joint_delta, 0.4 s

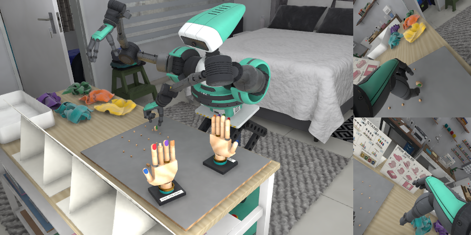R joints 119 63 -50 104 -95 112 -144, 461 -302 1193, 0 -1 -100, 100 0 0, 96, tips 15 -12 123, 21 106 124, 4 106 125, -13 107 122, -28 104 102. L joints 130 9 -114 119 75 -26 44, 324 -169 860, 1 -7 -100, -17 98 -7, 25, tips 15 -19 125, 15 -75 126, 6 -44 74, -10 -41 66, -21 -39 60. Torso joints 161. Base. Camera 1127 875 1512, -60 -67 -44, -72 69 -6

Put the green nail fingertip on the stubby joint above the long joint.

L489495486486532526431491t500494500i500506500m500500500r500500500l500500500
